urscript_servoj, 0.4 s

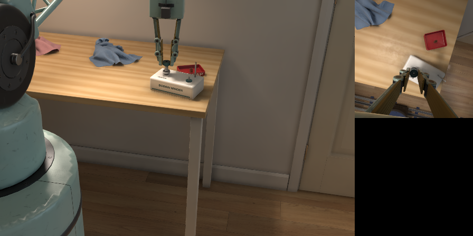R joints 4 71 54 0 54 171, 1066 -70 119, 0 0 -100, 10 -100 0, 28. Torso joints 261. Camera -498 -382 768, 86 15 -49, 18 -98 3
servoj([0.0675, 1.2441, 0.9486, -0.0016, 0.9496, 2.9785])
rq_move(214)
set_torso([0.261])

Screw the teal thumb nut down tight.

servoj([0.0673, 1.2451, 0.9486, -0.0018, 0.9482, 2.9337])
rq_move(196)
